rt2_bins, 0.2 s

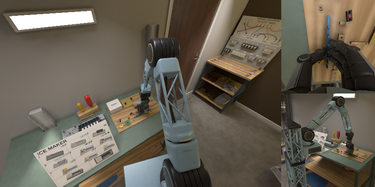R 664 4 47, 8 3 -100, 95 31 8, 0, tips 0 -13 176, 30 10 178, 0 11 179, -30 11 178. Base. Camera 20 184 929, 71 -17 -69, -24 -97 0

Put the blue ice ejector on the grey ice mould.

0 128 129 137 128 128 128 255 128 128 128 128 128 128 128 128 128 128 128 128 128 128 128
